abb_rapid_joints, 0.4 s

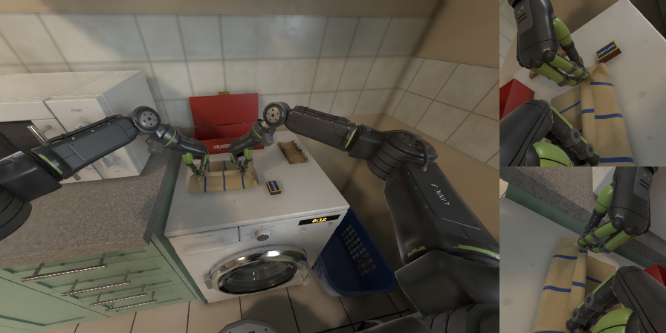R joints 92 39 -85 84 106 -62 -25, 548 -107 929, -1 1 -100, 39 92 0, 0, tips 14 37 126, 24 47 125, 7 49 127, -10 43 56, -22 41 51. L joints 95 24 -91 67 118 -63 -43, 568 34 930, 0 -1 -100, -16 99 -1, 0, tips 14 -36 126, 24 -46 124, 6 -48 126, -10 -43 56, -22 -42 51. Torso joints 330. Base. Camera 106 -22 1309, 74 -19 -64, -25 -97 0
T_ROB_R: MoveAbsJ [91.6,38.6,-85.4,83.6,105.9,-61.8,-24.7], vmax, fine, tool0;
T_ROB_R: g_MoveTo 0.0;
T_ROB_R: Set_thumb [14.3,37.1,125.5];
T_ROB_R: Set_index [23.7,47.2,124.7];
T_ROB_R: Set_middle [7.4,49.4,126.7];
T_ROB_R: Set_ring [-10.4,42.6,56.0];
T_ROB_R: Set_little [-21.9,41.4,51.0];
T_ROB_L: MoveAbsJ [94.6,23.7,-90.8,67.3,117.8,-63.5,-42.6], vmax, fine, tool0;
T_ROB_L: g_MoveTo 0.0;
T_ROB_L: Set_thumb [13.8,-35.9,125.7];
T_ROB_L: Set_index [23.6,-46.1,124.3];
T_ROB_L: Set_middle [5.8,-47.9,126.0];
T_ROB_L: Set_ring [-10.0,-42.9,55.9];
T_ROB_L: Set_little [-21.9,-41.9,51.2];
Set_torso [329.8];
Set_base [0.0,0.0,0.0];

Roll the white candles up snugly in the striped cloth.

T_ROB_R: MoveAbsJ [88.4,35.4,-86.5,76.4,101.8,-57.4,-22.9], vmax, fine, tool0;
T_ROB_R: Set_thumb [16.1,54.8,119.5];
T_ROB_R: Set_index [21.3,40.8,121.9];
T_ROB_R: Set_middle [5.7,41.7,122.5];
T_ROB_R: Set_ring [-10.7,42.4,56.0];
T_ROB_R: Set_little [-21.4,41.3,51.4];
T_ROB_L: MoveAbsJ [91.0,19.0,-91.2,57.9,115.0,-59.9,-42.4], vmax, fine, tool0;
T_ROB_L: g_MoveTo 0.4;
T_ROB_L: Set_thumb [16.1,-53.3,120.2];
T_ROB_L: Set_index [21.7,-41.3,122.3];
T_ROB_L: Set_middle [5.3,-41.2,122.5];
T_ROB_L: Set_ring [-10.1,-43.2,55.6];
T_ROB_L: Set_little [-21.4,-41.4,51.4];
